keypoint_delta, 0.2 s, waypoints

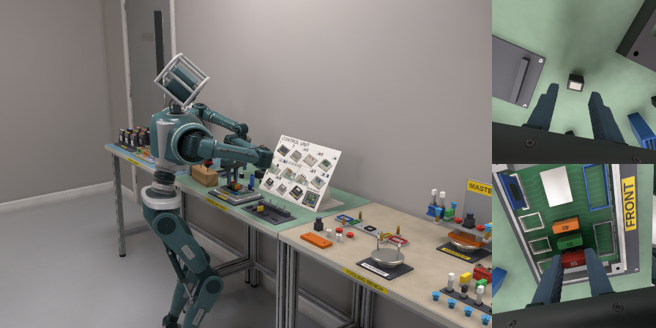R -70 814 2472, 0 100 0, -80 0 -60, 28. L -28 816 2726, 0 100 0, 74 0 -67, 39. Base. Camera 880, 0 28 96, 100 0 0

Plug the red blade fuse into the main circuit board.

R500506500494500495506500505 B500500500
